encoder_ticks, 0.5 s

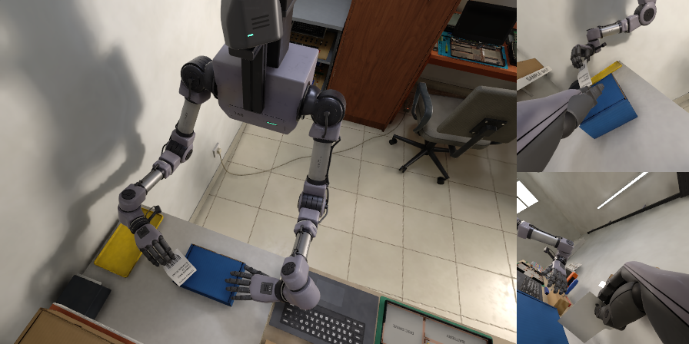R joints 16 15 94 98 -64 -70, 567 -117 997, 37 74 -56, 23 52 83, 0, tips 15 41 123, 21 53 125, 5 52 125, -11 49 121, -29 50 109. L joints 26 8 89 56 -102 -64, 531 178 907, -1 -18 -98, -16 97 -18, 29, tips 56 -104 74, 30 -143 97, 5 -153 102, -20 -144 98, -44 -122 85. Torso joints 488. Base. Camera 713 234 1921, -51 -18 -84, -35 94 1
2235,2217,3118,3163,1320,1254,0,15,41,123,21,53,125,5,52,125,-11,49,121,-29,50,109,2348,2137,3056,2685,888,1319,29,56,-104,74,30,-143,97,5,-153,102,-20,-144,98,-44,-122,85,488,0,0,2048

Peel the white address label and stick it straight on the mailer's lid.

2351,2097,2922,3181,1073,1158,0,15,46,122,21,48,123,5,49,123,-11,49,121,-29,50,109,2370,2167,2989,2691,867,1212,30,55,-104,74,30,-144,97,5,-153,102,-20,-145,97,-45,-122,86,488,0,0,2048
